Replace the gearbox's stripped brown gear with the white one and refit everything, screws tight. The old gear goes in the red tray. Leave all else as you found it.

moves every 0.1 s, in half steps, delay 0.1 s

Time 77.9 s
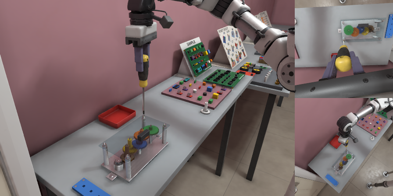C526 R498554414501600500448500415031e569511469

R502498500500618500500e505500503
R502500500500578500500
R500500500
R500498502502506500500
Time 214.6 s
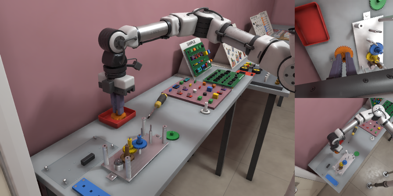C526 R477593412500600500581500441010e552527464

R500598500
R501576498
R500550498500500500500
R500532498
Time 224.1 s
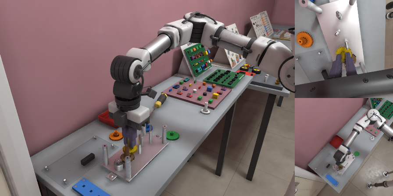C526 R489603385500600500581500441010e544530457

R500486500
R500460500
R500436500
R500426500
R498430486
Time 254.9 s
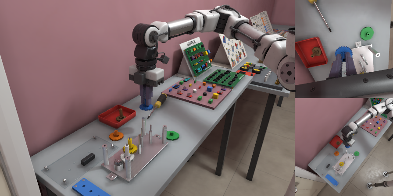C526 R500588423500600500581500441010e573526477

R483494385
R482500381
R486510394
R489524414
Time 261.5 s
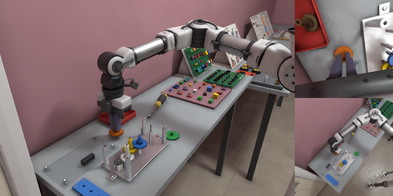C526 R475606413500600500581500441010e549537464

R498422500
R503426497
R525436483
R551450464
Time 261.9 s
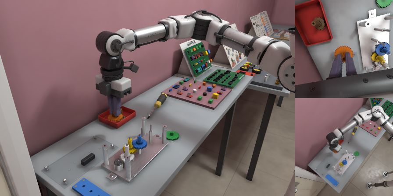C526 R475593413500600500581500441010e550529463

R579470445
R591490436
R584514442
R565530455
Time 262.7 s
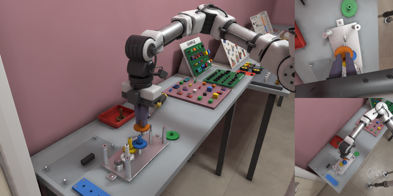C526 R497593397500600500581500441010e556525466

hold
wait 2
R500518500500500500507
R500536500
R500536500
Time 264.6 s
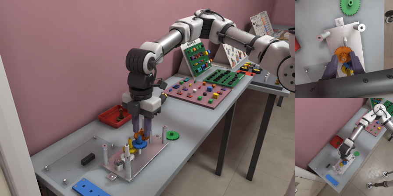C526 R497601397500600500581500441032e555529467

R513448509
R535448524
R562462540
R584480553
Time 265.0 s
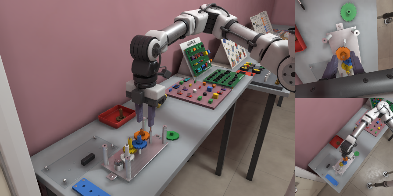C526 R502592400500600500581500441032e559524468

R596494562
R599502564
R579528550
R544568528
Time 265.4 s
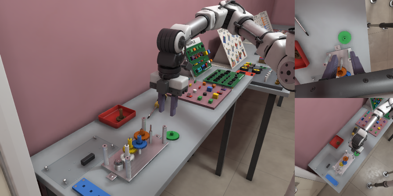C526 R520591412499600500581501441032e578522478

R515590509
R502580501
R502550500
R502522500
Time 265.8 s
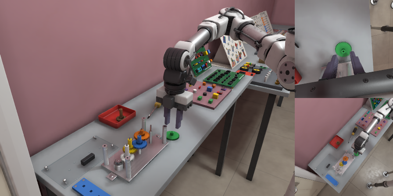C526 R523606415500600500581500441032e582528482

hold
hold
R498514500
R499528502
R499536502e492526502
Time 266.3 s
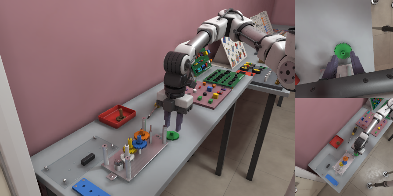C526 R524609415500600500581500441032e581530482

R500532500
R500520498
R500508500
hold
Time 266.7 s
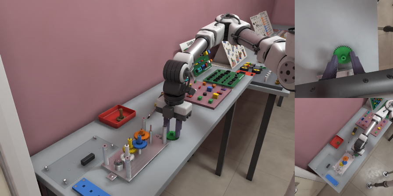C526 R523615415500600500581500441032e580534482

hold
hold
R500500500500500500468
hold
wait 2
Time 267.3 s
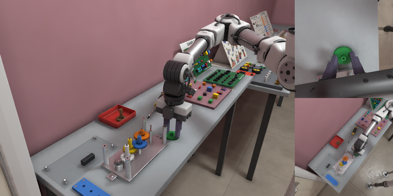C526 R523615415500600500581500441030e580534482

hold
hold
R500496500
R500472500
R500446500
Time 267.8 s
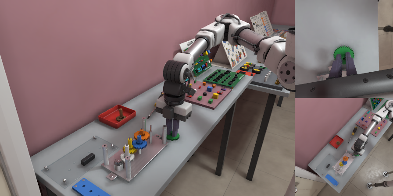C526 R523615415500600500581500441011e580534482

R500430502
R500426500
R498422500
R496424499
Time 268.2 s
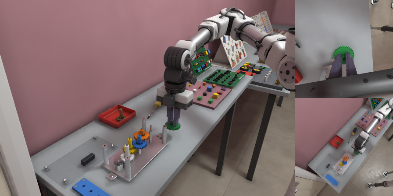C526 R524604415500600500581500441011e583527482

R478436487
R456452472
R429472454
R416492447
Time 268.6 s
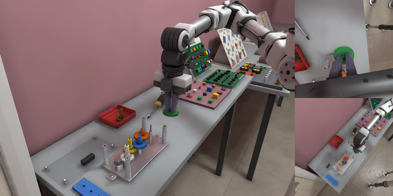C526 R519589412500600500581500441011e580521479

R428518452
R448536468
R473540484
R490534494
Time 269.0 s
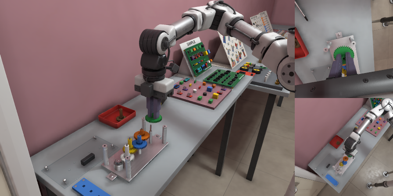C526 R506591403501600500581500441011e564522472

R500522498
hold
hold
hold
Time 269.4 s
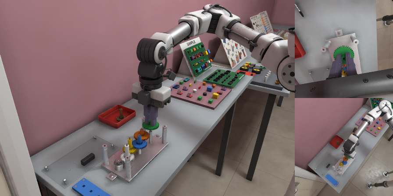C526 R504596402500600500581500441011e562525471

R500512500500500500507
R500524500
R500526498
R500518498
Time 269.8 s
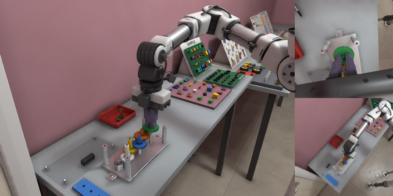C526 R504599402500600500581500441011e562526471

R500512498
R500510500
R500506500
hold
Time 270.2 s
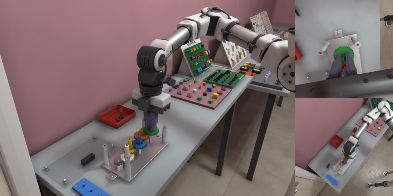C526 R504601402500600500581500441011e561527471

hold
R500504498500500500518
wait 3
R500504500
hold
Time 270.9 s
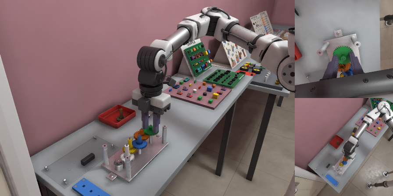C526 R504601402500600500581500441029e561527471

R500490502
R500466502
R486448495
R463448485
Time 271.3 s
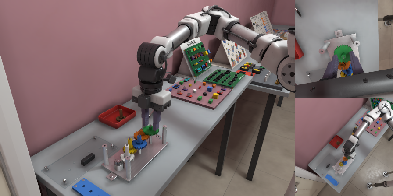C526 R504597402500600500581500441029e562526471

R437464471
R414482460
R402496455
R399502453500500500500
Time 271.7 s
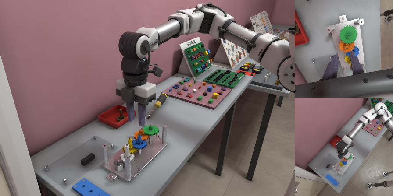C526 R491591396500600500581500441029e554524465

R397502454
R397502454
R399506453
R402514455
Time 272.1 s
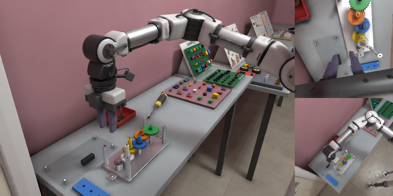C526 R471591386501600500581499441029e539527450

R425538465
R461572483
R489588497
R500576502
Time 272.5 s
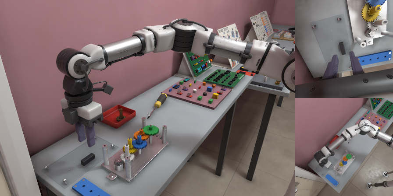C526 R458600380500600500581500441029e530534437

R500548500
R500522500500500500500
hold
hold
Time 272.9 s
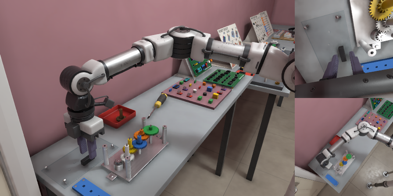C526 R458609380500600500581500441029e529539437

R499512502
R495522503
R495530503
R498528500
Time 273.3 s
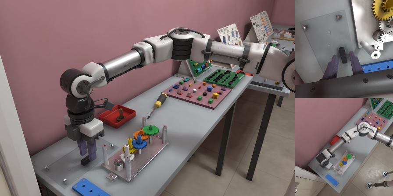C526 R458611381500600500581500441029e529540437

R500518500
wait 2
R500500500
hold
R500500500500500500497
hold
R500500500500500500496
hold
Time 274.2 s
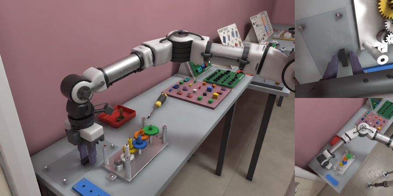C526 R458614381500600500581500441029e528542437

hold
R500500500500500500497
hold
R500500500500500500497
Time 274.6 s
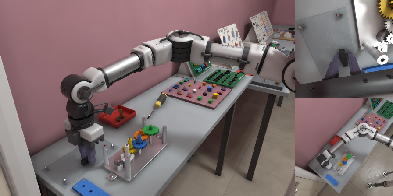C526 R458614381500600500581500441022e528542437

hold
R500500500500500500497
hold
R500500500500500500497
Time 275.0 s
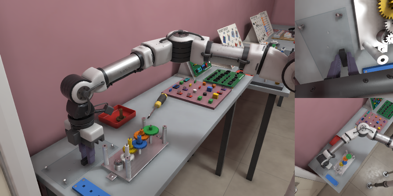C526 R458614381500600500581500441016e528542437

hold
R500500500500500500497
hold
hold
R500500500500500500496
R500500500500500500508
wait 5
R500500500500500500490
R500498500
R500480500
R500458500
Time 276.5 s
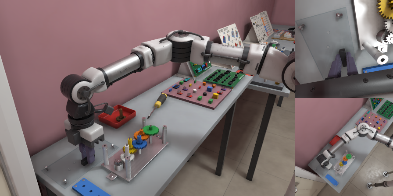C526 R458614381500600500581500441014e528542437

R500442500
R500438500
R500438500
R498436500
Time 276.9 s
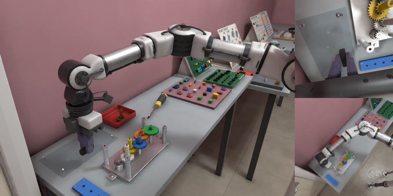C526 R458603381500600500581500441013e529537437

R498438500
R504438501
R530444503
R558452508
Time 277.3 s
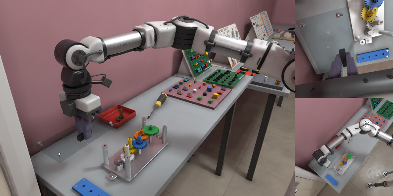C526 R458592381500600500581500441013e530531436

R589470510
R609486514
R619496513
R621500513
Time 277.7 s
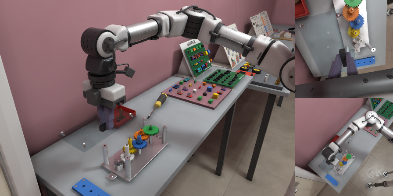C526 R476586383499600500581501441013e538525447

R616506512
R606514510
R568532508
R530544503
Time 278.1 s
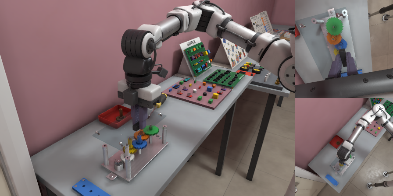C526 R498588386500600500581500441013e549521459

R504534499
R500514498
hold
hold
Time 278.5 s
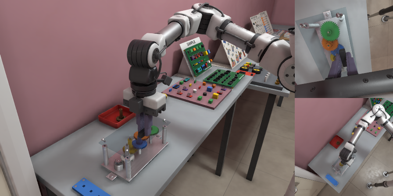C526 R500593386501600500581500441013e550523461

R499502502
R497506503
R498508500
R498508500
R500508500
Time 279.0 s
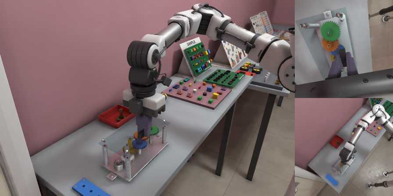C526 R499594386501600500581500441013e550524461

R500508500
R502508500
R500508500
hold
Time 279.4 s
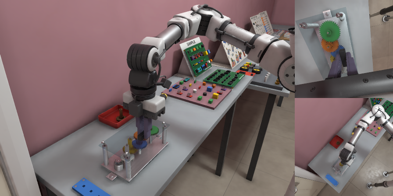C526 R499596386500600500581500441013e550525461

R500504500
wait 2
R500506500500500500540
R500506500500500500540
R500506500500500500540
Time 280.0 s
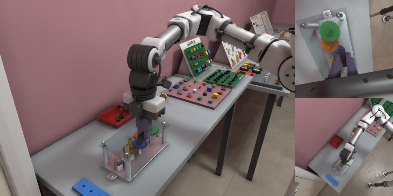C526 R499596386500600500581500441013e550525461

R500506500500500500540
R497504503500500500540
R498504500500500500529
R500500500
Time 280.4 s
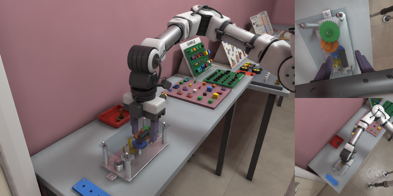C526 R499597386500600500581500441063e549525461

hold
R500488500
R500470500
R494444500
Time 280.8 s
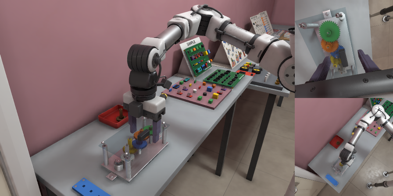C526 R499595386500600500581500441070e550525461

R483422496
R465414492e494476483
R450420488e473504474
R445438487e466516471
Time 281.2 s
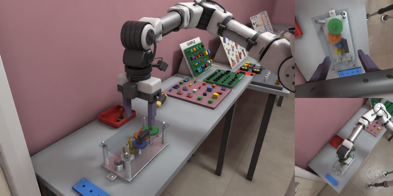C526 R496582385500600500581500441070e550519459

R454456489e475504473
R471472493
R487486497
hold
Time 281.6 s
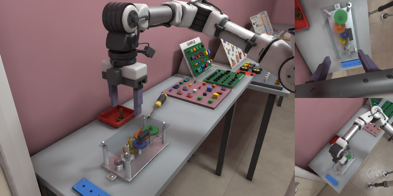C526 R487572383501600500581500441070e545520454

hold
hold
R487508497495478503460
R473516492489452505460
R464522488481424507460
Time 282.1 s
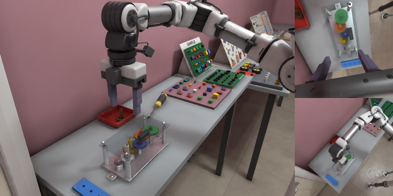C526 R486572383500600499583500445070e544521453

R466522486477404506500
R468522487474392503460
R470520487473388499500
R472520488473388492500
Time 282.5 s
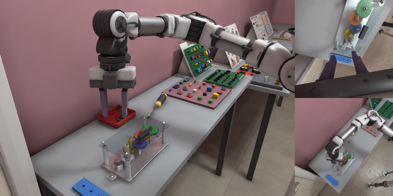C526 R479576381501599485600499503033e541533454

R475524490474390488500
R471540491478402487500
R469556493484422487500e458520430
R478564495492454492500e474512453
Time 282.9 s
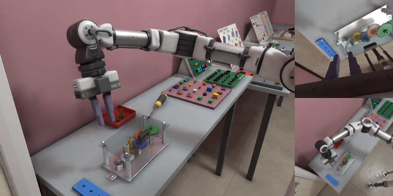C526 R474581379523594476572500570022e533543445

R489556499498480499500
R498536500
hold
R500502500
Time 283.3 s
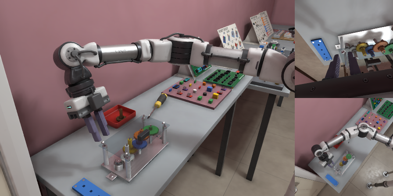C526 R471592378531593479555500583022e529546439

hold
hold
hold
R500506500
R500514500500502500500
